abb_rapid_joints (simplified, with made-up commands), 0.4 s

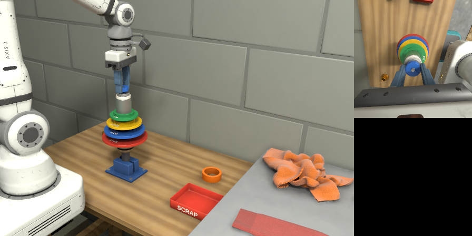R joints 10 -7 125 0 62 -112, 385 -58 310, 0 0 -100, -98 -20 0, 35. Torso joints 402. Camera -396 -773 643, 77 50 -38, 55 -83 2
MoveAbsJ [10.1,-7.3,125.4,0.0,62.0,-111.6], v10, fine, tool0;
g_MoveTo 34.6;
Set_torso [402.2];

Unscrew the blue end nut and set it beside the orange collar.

MoveAbsJ [10.2,-7.3,125.2,-0.1,62.1,-154.8], v10, fine, tool0;
g_MoveTo 45.6;
